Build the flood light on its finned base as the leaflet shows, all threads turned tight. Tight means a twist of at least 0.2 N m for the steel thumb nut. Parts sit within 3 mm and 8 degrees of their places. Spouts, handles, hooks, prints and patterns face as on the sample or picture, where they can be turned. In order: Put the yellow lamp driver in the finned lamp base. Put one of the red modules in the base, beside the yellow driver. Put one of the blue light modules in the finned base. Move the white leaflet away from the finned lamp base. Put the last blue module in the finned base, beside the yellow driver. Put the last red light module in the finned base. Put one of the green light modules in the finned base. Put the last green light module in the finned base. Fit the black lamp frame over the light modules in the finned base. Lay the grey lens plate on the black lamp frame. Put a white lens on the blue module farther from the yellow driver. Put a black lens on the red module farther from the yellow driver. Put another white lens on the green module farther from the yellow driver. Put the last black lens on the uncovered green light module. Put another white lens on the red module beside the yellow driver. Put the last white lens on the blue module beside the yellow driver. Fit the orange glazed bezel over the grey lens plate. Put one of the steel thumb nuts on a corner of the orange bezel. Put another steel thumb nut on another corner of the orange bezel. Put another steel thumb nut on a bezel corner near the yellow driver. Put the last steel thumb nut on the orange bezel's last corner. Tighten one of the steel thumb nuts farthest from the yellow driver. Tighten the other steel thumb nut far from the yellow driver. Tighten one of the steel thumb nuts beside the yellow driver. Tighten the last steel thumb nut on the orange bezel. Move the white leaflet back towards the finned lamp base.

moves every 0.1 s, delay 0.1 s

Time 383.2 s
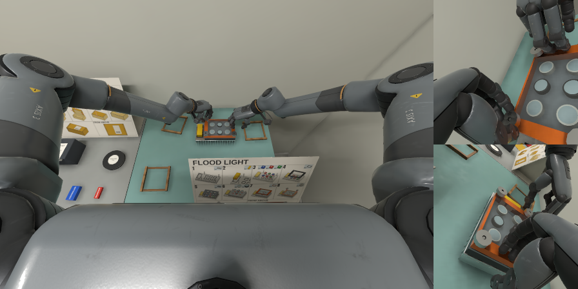C562 R526651357498600500401498515032t517523623i526571624m506571624r487540567e594548304 L485651368503600504431505428016t517470623i525435626m506441623r486457556e411548308 E500562

L502501500500507500500
L501501500499507500500
L500501502500500500500
hold
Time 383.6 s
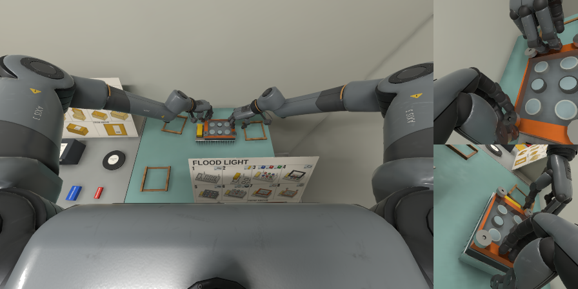C562 R526651357498600500401498515032t517523623i526571625m506571624r487540567e594548304 L484651368504600504425505434016t518470623i525435626m506441623r486457556e411548308 E500562

hold
hold
hold
L500501501500505500500
L500501501499510500500
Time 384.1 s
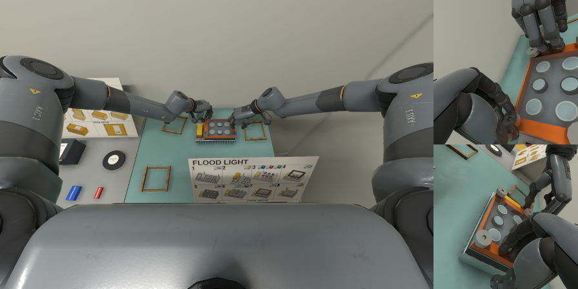C562 R526651357498600500401498515032t517523623i526571625m506571624r487540567e594548304 L484651369503600505427506432016t517470623i525435626m506441623r486457556e410548308 E500562

L500501502499512500500
L500501502500511500500
L499501501500507500500
Lt500470488i498523491m500507497
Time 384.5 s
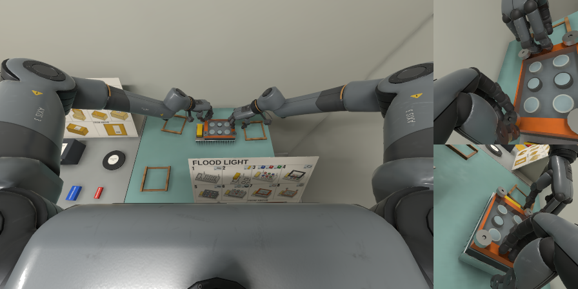C562 R526651357498600500401498515032t517523623i526571625m506571624r487540567e594548304 L484651369504600504417506444016t519470623i525435626m506441623r486457556e411550308 E500562

Ri501511501
hold
L500501502500502500500
Ri501511502 L499501502500507501500
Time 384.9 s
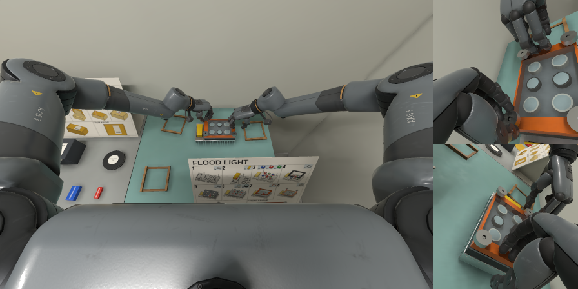C562 R526651357498600500401498515032t517523623i526571624m506571624r487540567e593548304 L484651368504600504417506445016t518470623i525435626m506441624r486457556e410550308 E500562

L499501502500512501500
Ri501510502 L499501503499509500500
L499501502499504500500
hold
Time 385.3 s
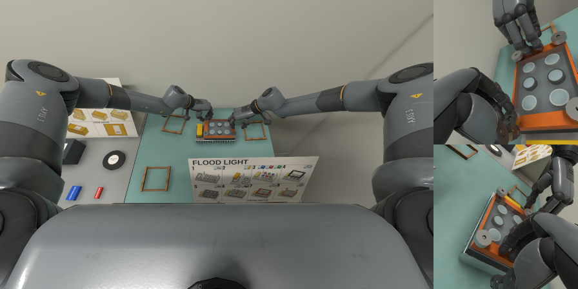C562 R526651357498600500401498515032t517523623i526571625m506571624r487540567e593548304 L484651369504600503411505455015t519470623i525434626m506441624r486457556e411550308 E500562

L500501502t498471488i498525491
hold
Lt498478492i499519494m500505498
Lt499492498i500507498m500502499
Lt500501500i500499500m500499500
Lt500501500i500499500
Lt499502500i500499500m500498500
